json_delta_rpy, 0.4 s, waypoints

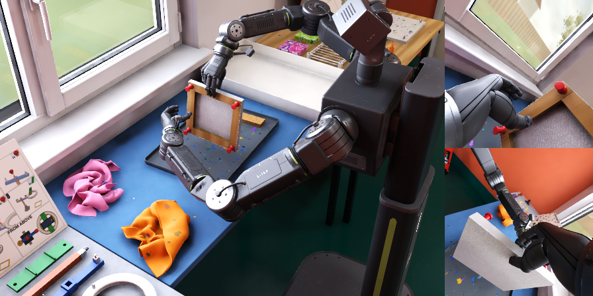R 532 11 237, 6 13 -99, 0 99 13, 12, tips 13 26 104, 19 51 106, 6 51 105, -9 36 47, -18 35 43. L 626 65 166, -8 -99 -9, -100 8 0, 43, tips 12 -11 105, 18 -66 106, 3 -67 106, -11 -68 102, -23 -68 92. Base. Camera -282 1323 1193, 41 -68 -61, -86 -51 -1

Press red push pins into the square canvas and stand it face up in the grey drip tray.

{"right": {"position": {"x": -0.1, "y": 4.2, "z": -2.5}, "rotation": {"roll": -9.8, "pitch": 0.2, "yaw": 12.9}, "grip": 0.01, "thumb": {"thumb_x": 2.0, "thumb_y": 22.1, "thumb_z": -9.0}, "index": {"index_x": -1.8, "index_y": -13.0, "index_z": -5.0}, "middle": {"middle_x": -1.1, "middle_y": -11.0, "middle_z": -5.0}, "ring": {"ring_x": -0.3, "ring_y": -0.6, "ring_z": 0.6}, "little": {"little_x": 0.6, "little_y": -0.8, "little_z": 0.6}}, "left": {"position": {"x": -34.4, "y": 89.6, "z": 21.5}, "rotation": {"roll": -0.1, "pitch": 0.0, "yaw": 0.0}, "thumb": {"thumb_x": 0.3, "thumb_y": -0.3, "thumb_z": 0.0}, "index": {"index_x": 0.1, "index_y": -0.1, "index_z": 0.0}, "middle": {"middle_x": 0.0, "middle_y": -0.9, "middle_z": -0.1}, "ring": {"ring_x": 0.0, "ring_y": 0.2, "ring_z": 0.0}, "little": {"little_x": 0.0, "little_y": -0.3, "little_z": 0.0}}, "base": {"forward": -0.1, "left": 0.0, "turn_left": 0.0}}
